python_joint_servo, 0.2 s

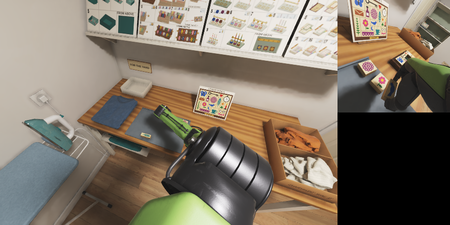R joints 13 30 68 -109 129, 356 -488 92, -2 -3 -100, -80 -60 3, 31, tips 15 15 124, 15 78 125, 6 43 72, -10 40 64. Torso joints 855. Base. Head -52 49. Camera 99 -62 828, 41 -52 -75, -78 -62 0
arm.servo_j([0.224, 0.530, 1.189, -1.911, 2.253])
arm.gripper.move(0.031)
arm.move_thumb(0.015, 0.015, 0.124)
arm.move_index(0.015, 0.078, 0.125)
arm.move_middle(0.006, 0.043, 0.072)
arm.move_ring(-0.010, 0.040, 0.064)
torso.move(0.855)
base.move(0.000, 0.000, 0.000)
head.move(-0.901, 0.851)

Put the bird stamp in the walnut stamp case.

arm.servo_j([0.223, 0.531, 1.190, -1.913, 2.253])
arm.gripper.move(0.028)
arm.move_thumb(0.015, 0.017, 0.124)
arm.move_index(0.015, 0.077, 0.125)
base.move(-0.006, 0.000, -0.019)
head.move(-0.898, 0.851)
